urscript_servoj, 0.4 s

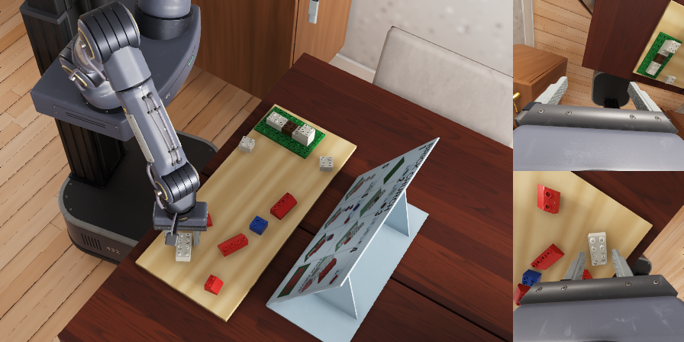R joints 17 31 -23 102 -7 38 39, 390 -446 53, -1 0 -100, -94 -35 1, 48. L joints -10 23 -1 89 -21 72 16, 477 203 247, 0 0 -100, 0 -100 0, 110. Torso joints 468. Base. Camera 797 -1137 1391, -20 56 -81, 93 36 3
servoj([0.2944, 0.5395, -0.4094, 1.7752, -0.1236, 0.6640, 0.6741]) # right
rq_move(144) # right
servoj([-0.1671, 0.4051, -0.0095, 1.5611, -0.3602, 1.2532, 0.2851]) # left
rq_move(0) # left
set_torso([0.468])
set_base([0.000, 0.000, 0.0000])

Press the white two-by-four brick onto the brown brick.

servoj([0.3274, 0.5967, -0.3954, 1.7779, -0.1058, 0.5946, 0.6588]) # right
rq_move(163) # right
set_base([0.000, 0.000, -0.0003])
